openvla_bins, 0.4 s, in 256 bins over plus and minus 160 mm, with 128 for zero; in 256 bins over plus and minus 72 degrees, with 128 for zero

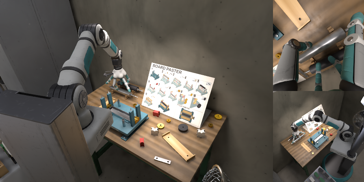R -115 -38 1452, 9 83 56, 60 -49 63, 64, tips 0 -42 146, 111 -36 131, 23 32 146, -23 32 146, -112 -36 129. Base. Camera 841, -9 -83 -56

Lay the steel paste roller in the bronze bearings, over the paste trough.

127 149 144 129 129 128 105 128 130 127 129 128 127 129 128 128 128 129 128 128 128 128 128 128 128
